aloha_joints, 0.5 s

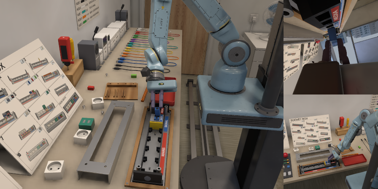R joints 0 38 31 135 95 36 8, 370 306 937, -6 79 -61, -99 4 14, 16. Torso joints 536. Base. Camera 332 1052 1405, 10 -86 -50, -99 -12 1
[-0.007, 0.656, 0.546, 2.363, 1.663, 0.628, 0.144, 0.22, 0.536, 0.000, 0.000, 0.000]

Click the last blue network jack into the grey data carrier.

[-0.020, 0.663, 0.535, 2.361, 1.681, 0.631, 0.127, 0.00, 0.535, 0.000, 0.000, 0.000]
